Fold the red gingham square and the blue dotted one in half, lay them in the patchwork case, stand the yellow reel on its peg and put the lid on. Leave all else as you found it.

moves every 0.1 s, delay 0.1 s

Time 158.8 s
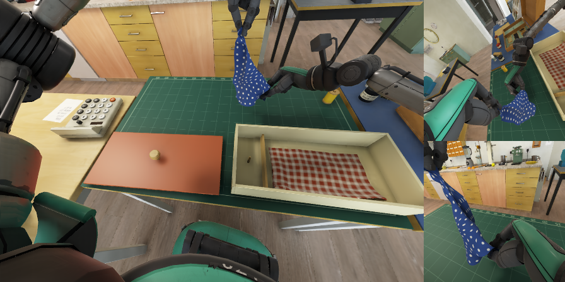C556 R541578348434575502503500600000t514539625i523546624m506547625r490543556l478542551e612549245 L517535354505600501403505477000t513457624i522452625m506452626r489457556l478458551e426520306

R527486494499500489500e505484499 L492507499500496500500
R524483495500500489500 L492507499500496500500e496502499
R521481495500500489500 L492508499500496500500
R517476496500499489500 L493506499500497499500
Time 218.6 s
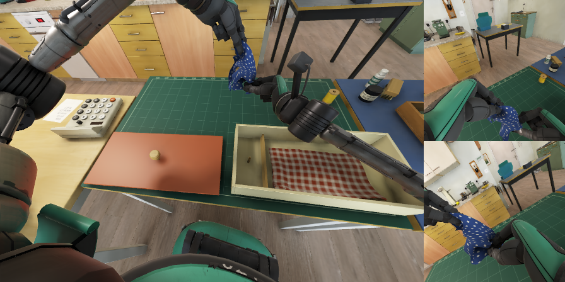C556 R524568343428539557562501578000t516543624i524550625m508548625r490543556l478541551e606568239 L516544353545588484467499405000t515455625i527451625m505452626r490457556l478458551e413532301

R506488497508495512500t499476501i500521500m501522501r500499504l500499504 L500479498
R506487497509494513500i499512499m499514500r500500502 L500477499
R507487497509493514500r500500502l500500502 L500475499e509489504
R507486497509493514500r500500502l501500502 L499475499
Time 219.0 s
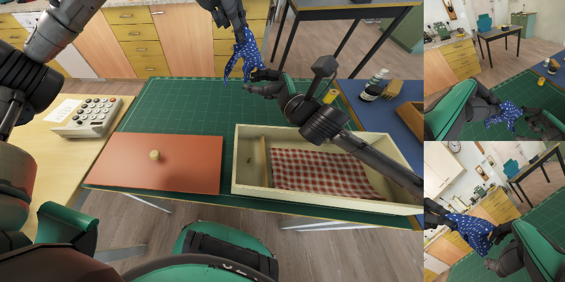C556 R526563343419521555557502582038t515520625i525573626m507573626r490541563l478539557e608570233 L516536353545588484468500405000t515455625i527451625m505452626r490457556l478458551e415529302

R506487497509493514500r500500502 L499475498
R506487498509494514500l501500501 L500475498
R505488498508495513500r500499501l500500501 L500478498
R504489498507495511500r500499501 L499482499
